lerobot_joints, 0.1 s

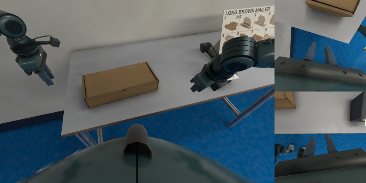R joints 116 58 -124 128 72 -66 44, 432 -236 142, 37 -3 -93, 45 -87 21, 30. L joints 109 62 -114 97 99 -81 -39, 468 350 148, 0 -2 -100, -94 -33 1, 28. Torso joints 377. Base. Head 0 50. Camera 106 -1 501, 64 0 -77, 0 -100 0
{"right_j1.pos": 116.5, "right_j2.pos": 57.7, "right_j3.pos": -124.0, "right_j4.pos": 127.6, "right_j5.pos": 72.0, "right_j6.pos": -66.5, "right_j7.pos": 43.5, "right_grip.pos": 27, "left_j1.pos": 108.8, "left_j2.pos": 62.1, "left_j3.pos": -114.3, "left_j4.pos": 96.6, "left_j5.pos": 98.7, "left_j6.pos": -81.2, "left_j7.pos": -38.9, "left_grip.pos": 25, "t1.pos": 377.2, "forward.pos": 0.0, "left.pos": 0.0, "turn_left.pos": 0.0, "pan.pos": -0.1, "tilt.pos": 50.0}

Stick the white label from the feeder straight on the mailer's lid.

{"right_j1.pos": 113.5, "right_j2.pos": 67.3, "right_j3.pos": -123.9, "right_j4.pos": 128.5, "right_j5.pos": 59.1, "right_j6.pos": -65.7, "right_j7.pos": 25.4, "right_grip.pos": 27, "left_j1.pos": 108.9, "left_j2.pos": 62.1, "left_j3.pos": -114.3, "left_j4.pos": 96.6, "left_j5.pos": 98.7, "left_j6.pos": -81.3, "left_j7.pos": -38.8, "left_grip.pos": 25, "t1.pos": 376.1, "forward.pos": 0.0, "left.pos": 0.0, "turn_left.pos": 0.0, "pan.pos": -0.1, "tilt.pos": 50.0}
